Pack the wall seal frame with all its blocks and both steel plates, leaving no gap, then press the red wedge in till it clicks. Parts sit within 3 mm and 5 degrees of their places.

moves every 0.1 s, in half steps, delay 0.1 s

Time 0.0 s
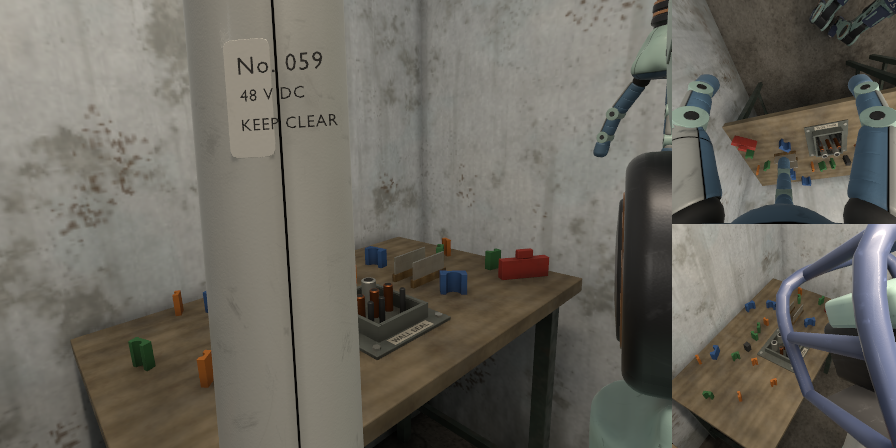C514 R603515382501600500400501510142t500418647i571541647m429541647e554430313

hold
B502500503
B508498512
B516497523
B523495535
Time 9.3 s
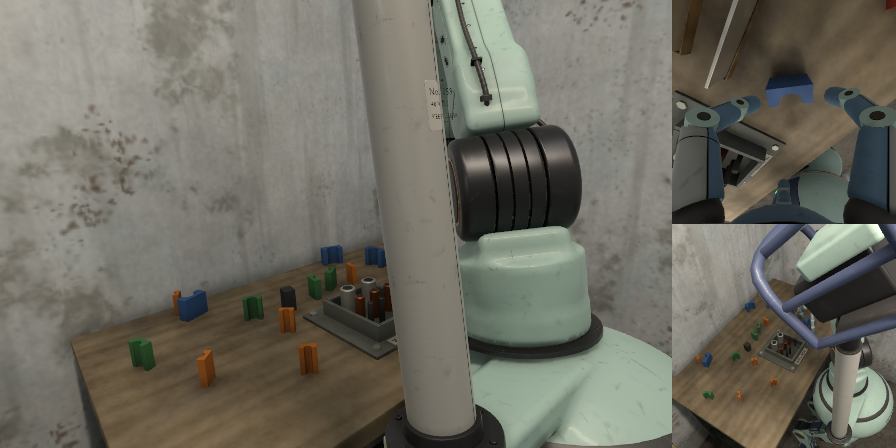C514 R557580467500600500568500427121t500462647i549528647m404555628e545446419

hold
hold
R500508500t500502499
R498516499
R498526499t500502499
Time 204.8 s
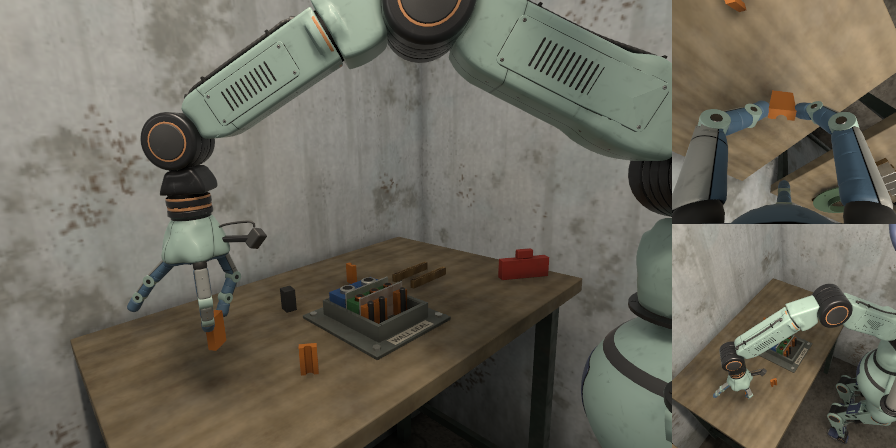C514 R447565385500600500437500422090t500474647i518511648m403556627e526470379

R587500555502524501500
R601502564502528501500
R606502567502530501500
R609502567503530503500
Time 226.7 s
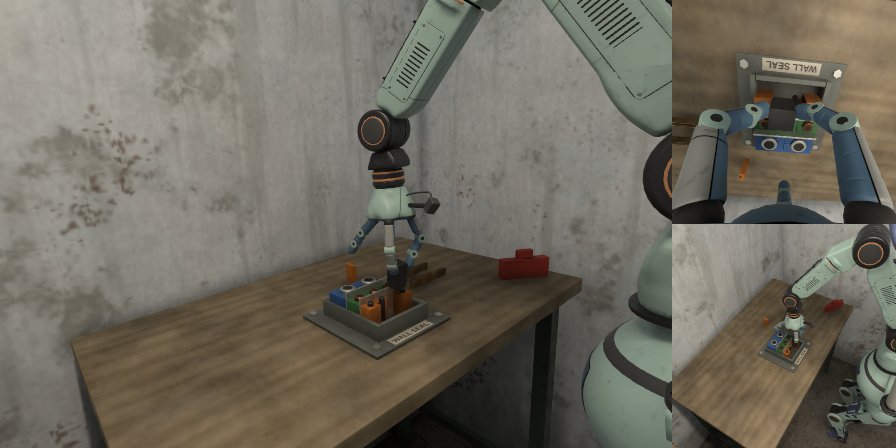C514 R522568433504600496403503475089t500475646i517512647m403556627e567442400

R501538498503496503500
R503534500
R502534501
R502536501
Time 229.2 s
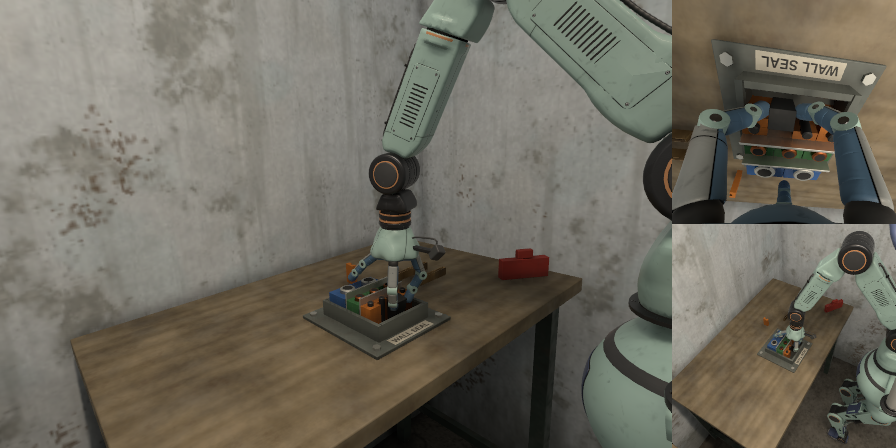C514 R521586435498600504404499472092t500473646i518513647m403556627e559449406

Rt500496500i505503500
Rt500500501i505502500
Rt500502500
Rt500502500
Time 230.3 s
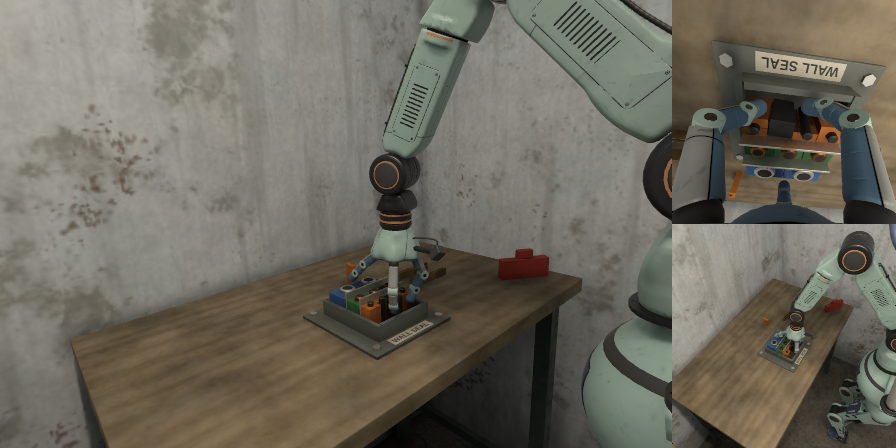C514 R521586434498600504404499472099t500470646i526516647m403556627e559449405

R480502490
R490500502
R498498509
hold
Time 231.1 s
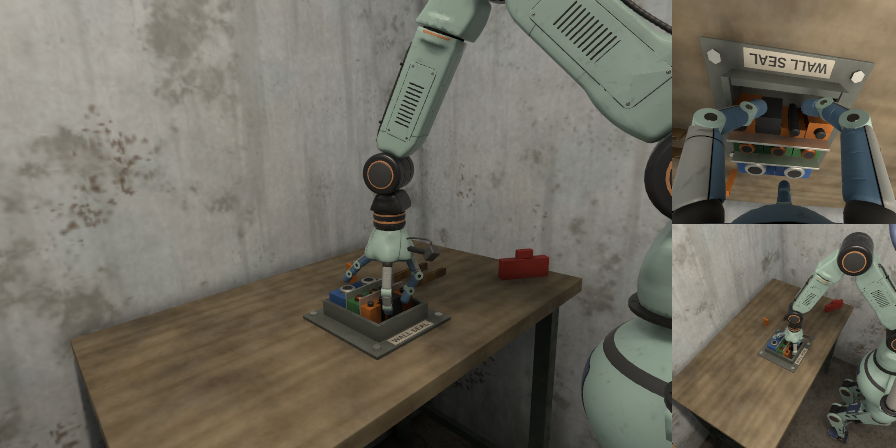C514 R519585432498600504404499472099t500470646i526516647m403556627e558449404

R513472509t500499500
hold
R500500500500498500500
hold
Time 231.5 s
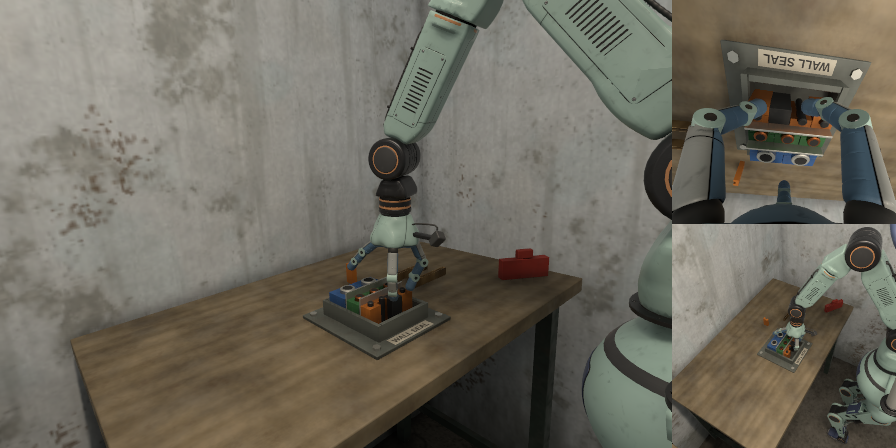C514 R521579434498600504404499472099t500470646i526516647m403556627e562445402

hold
R499488504500504500500
R497478513499512502500
R491476535497534500500
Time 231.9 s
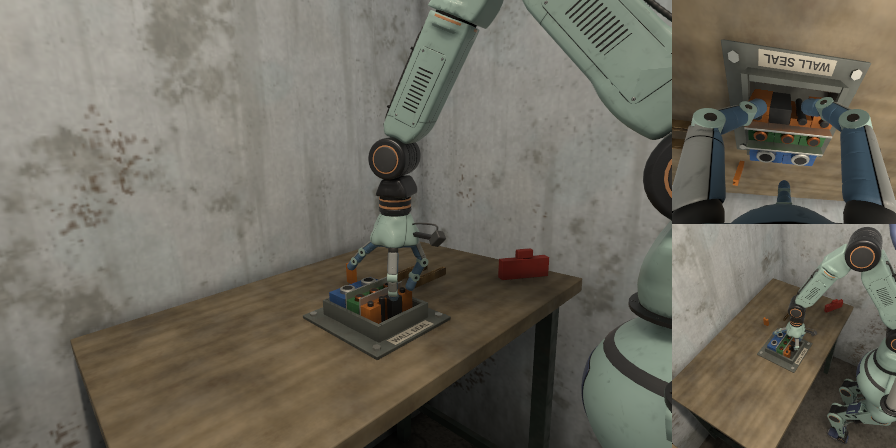C514 R521578434498600504404499473099t500470646i526516647m403556627e563445402

R484478558497556500500
R478486579497578500500
R475496592499592502500
R474500597499596502500
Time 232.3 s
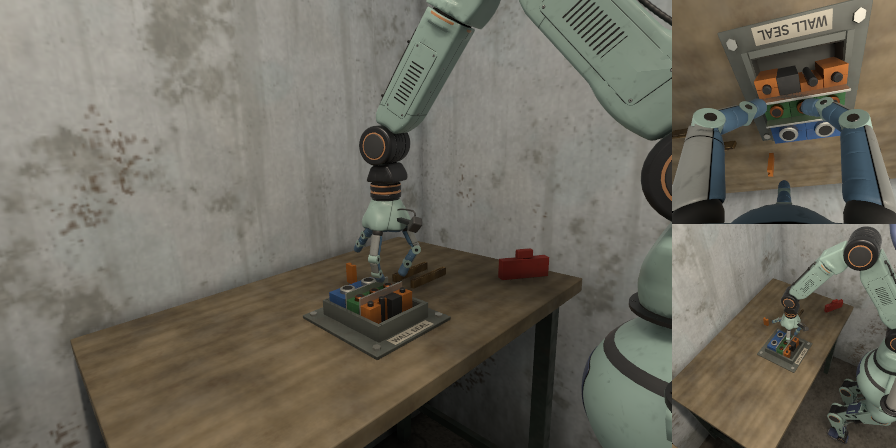C514 R518574446499600503401498513099t500470646i526516647m403556627e563447406

R472500598497598500500
R472502598497600500500
R474502599499598502500
R476502596500592500500
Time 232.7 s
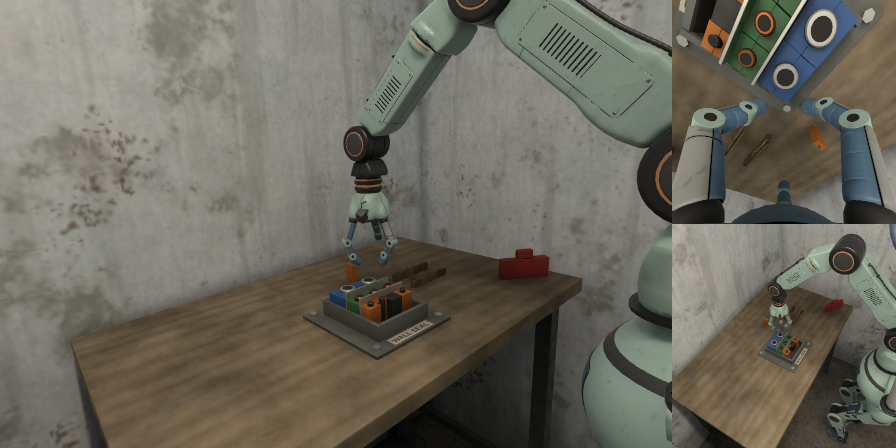C514 R513574465500600501429499571099t500470646i526516647m403556627e558457417

R475506595500586500500
R476516585500562500500
R478522574500538500500
R486520552502518501500
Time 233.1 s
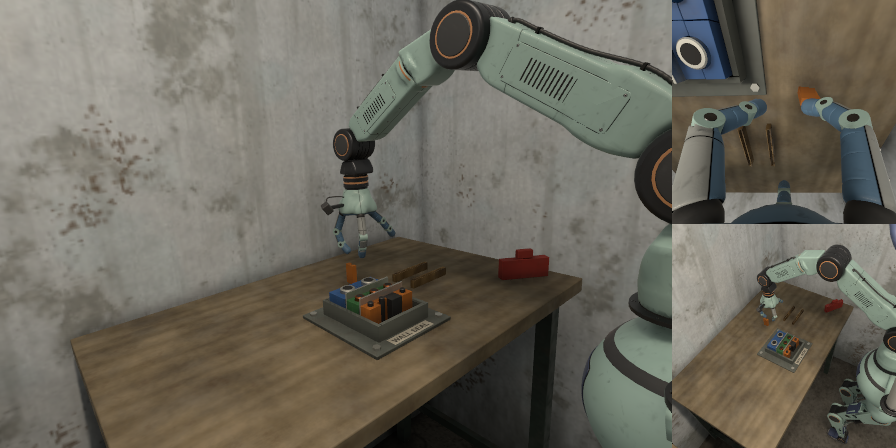C514 R506575488500600499492501600099t500470646i526516647m403556627e555472428

R491516532
R495508514
hold
hold
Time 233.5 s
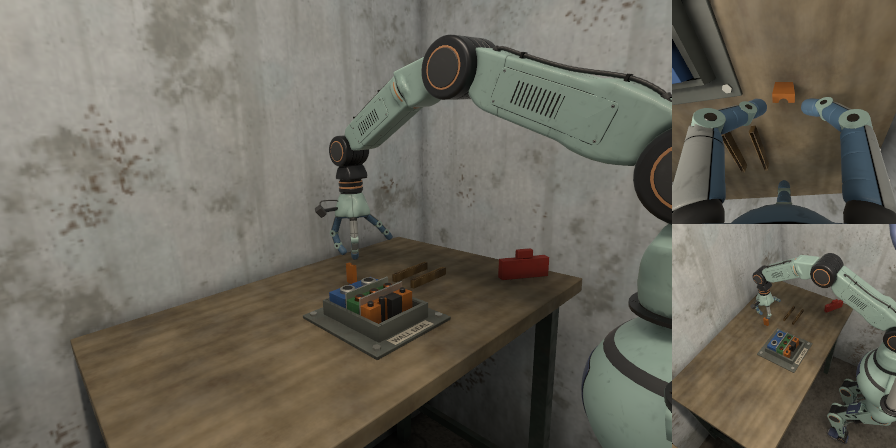C514 R504579496500600499500501600099t500470646i526516647m403556627e553481433

hold
R500508500
R500516500501502498500
R498528499
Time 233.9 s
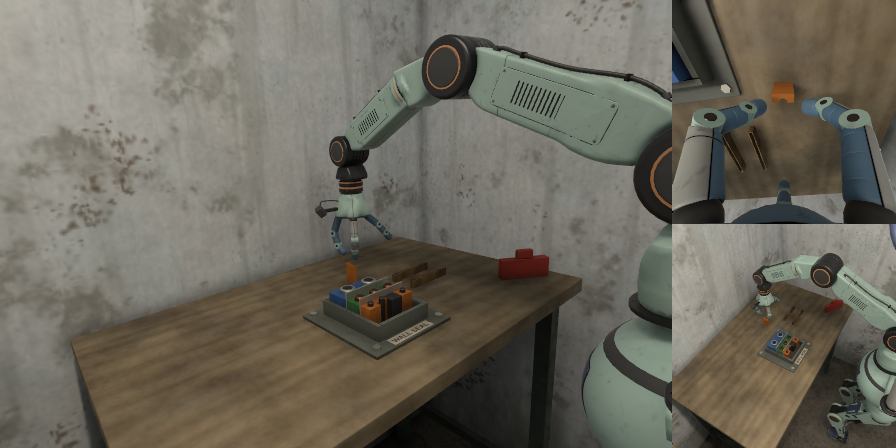C514 R504579496499600500500500600099t500470646i526516647m403556627e553481433

R497532497
R500530497
R498522499
hold
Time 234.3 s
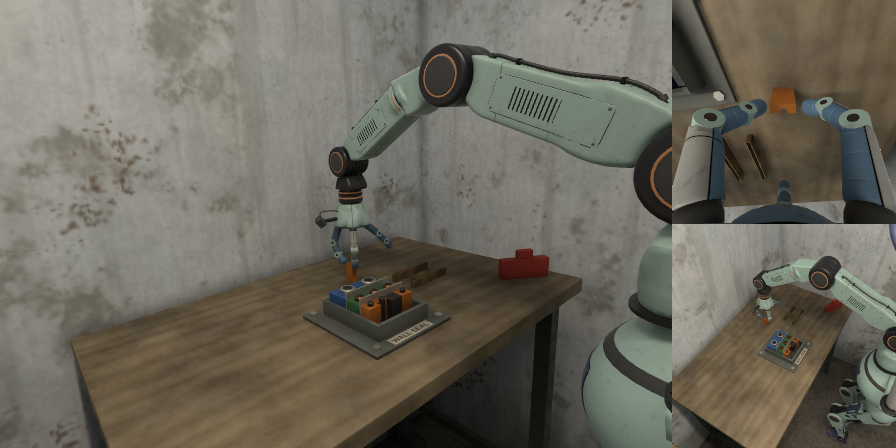C514 R504586495500600500501500600099t500470646i526516647m403556627e552484434

R500502500
hold
hold
Rt500506500i496497500
Ri496497500
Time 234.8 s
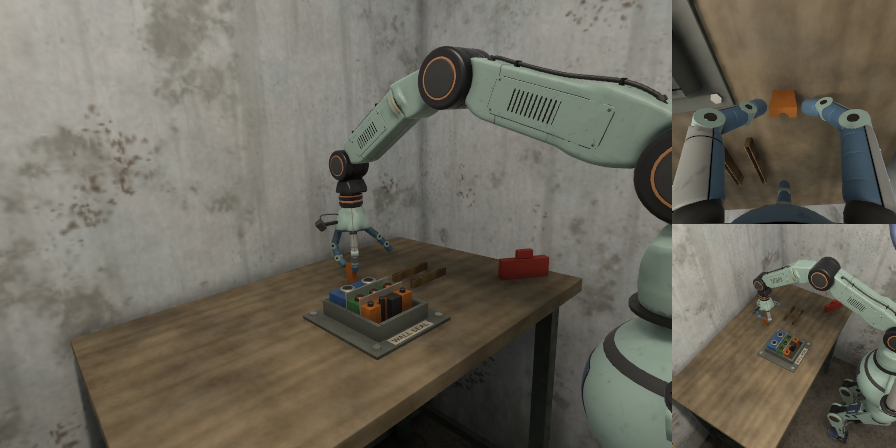C514 R504587495500600500501500600099t500470646i526516647m403556627e552485434

hold
Ri496497500
Ri495497500
hold
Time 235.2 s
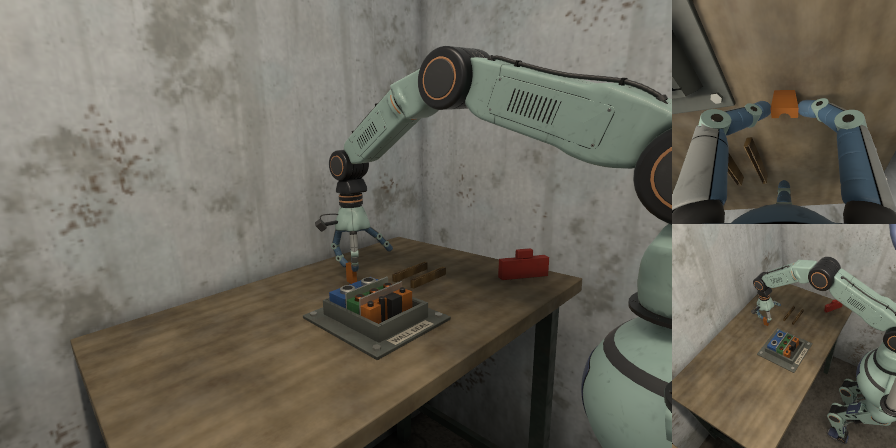C514 R504587495500600500501500600093t500475647i523513647m403556627e552485434

Rt500502499i496498500
Rt500503499i495497499
Rt500504499i495495499
Rt500505499i495494498
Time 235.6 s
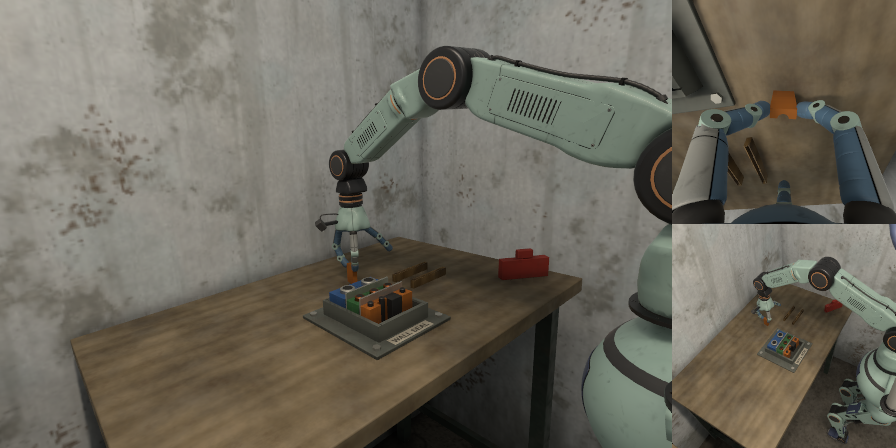C514 R504587495500600500501500600091t500475646i519513648m403556627e552485434

Ri494492497
hold
R500498500
R500484500
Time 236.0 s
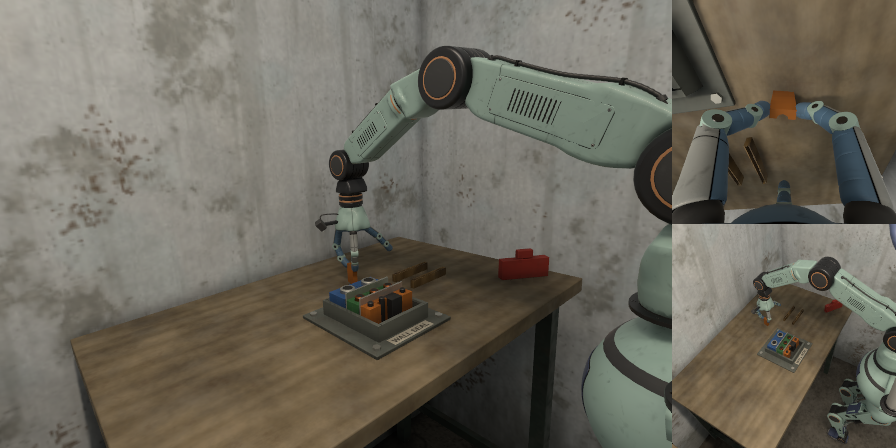C514 R504587495500600500501500600090t500475647i518512648m403556627e552485434

R500464500
R500436497
R501418493500496500500
R505420473500478500500
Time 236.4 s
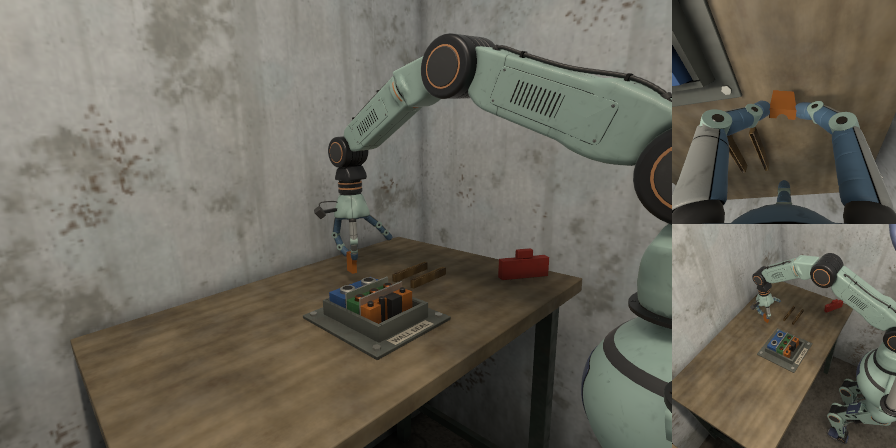C514 R504577495500600500500500600090t500475647i518512648m403556627e553481433

R511438445502458501500
R517464411502434501500
R521486385504412501500
R523500374504402501500
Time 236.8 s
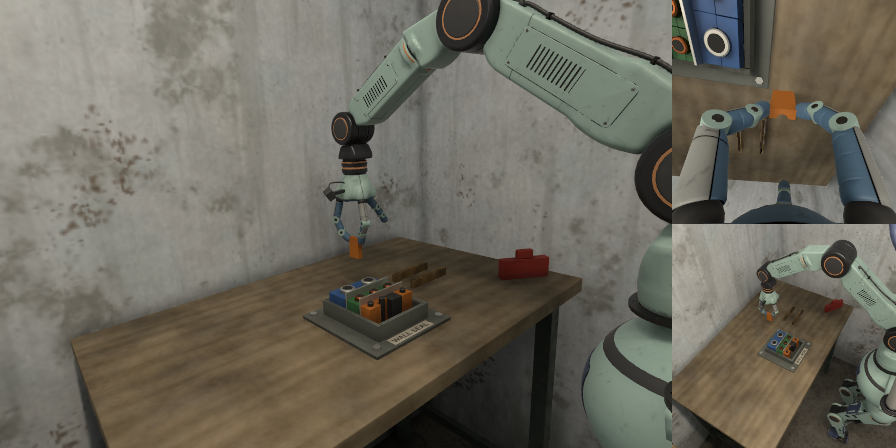C514 R507566480499600502462497592090t500475647i518512648m403556627e557464423

R524502372504402498500
R526502374504402498500
R526502374504402498500
R525504378505406497500
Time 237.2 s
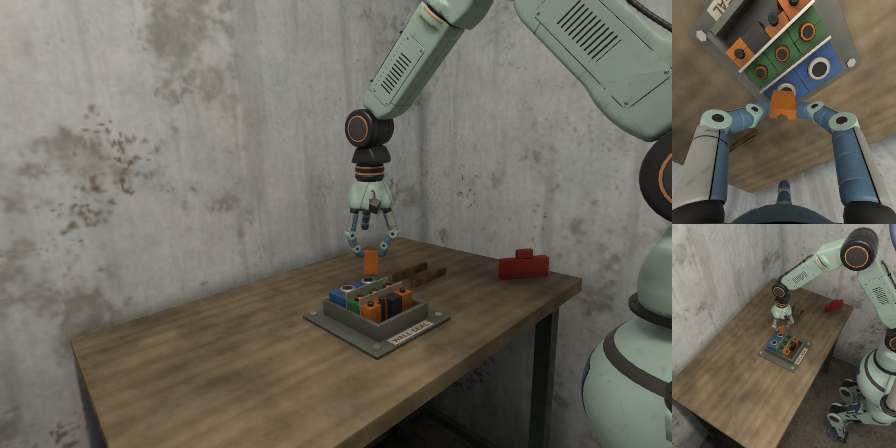C514 R512566453496600505409494541090t500475647i518512648m403556627e563448407

R522502387505412497500
R517502414505432497500
R511502445503458497500
R504502474498480499500
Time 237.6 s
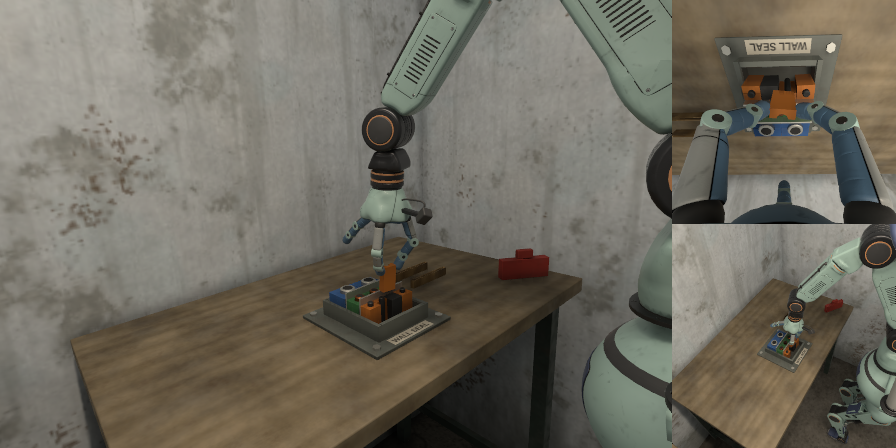C514 R516566431494599508401495484090t500475647i518512648m403556627e568439395

R501500493
hold
hold
R500516500501500498500
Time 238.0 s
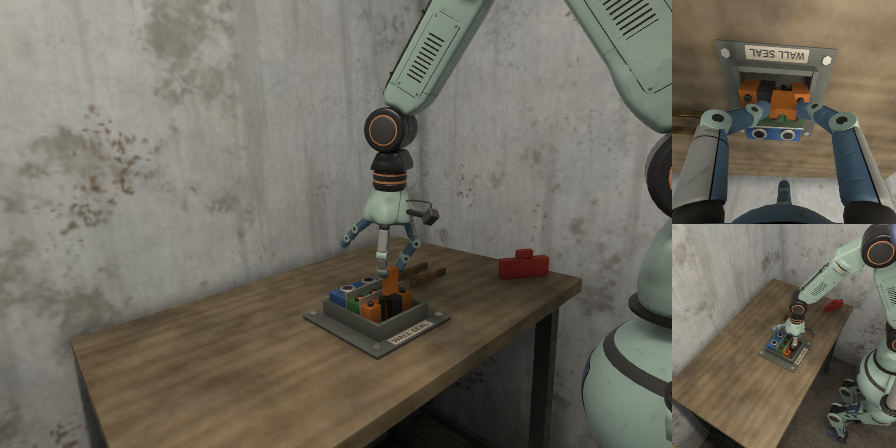C514 R517566429494600507402496478090t500475647i518512648m403556627e569438394

R498532499503498500500
R497536500
R500534500
R502534501
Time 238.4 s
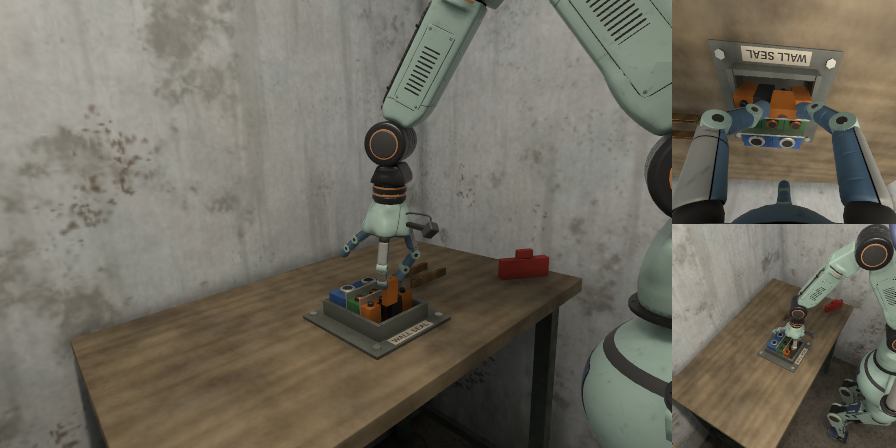C514 R516573429494599508403496477090t500475647i518512648m403556627e566441396

R502538501
R500542500
R500542500
R497528503
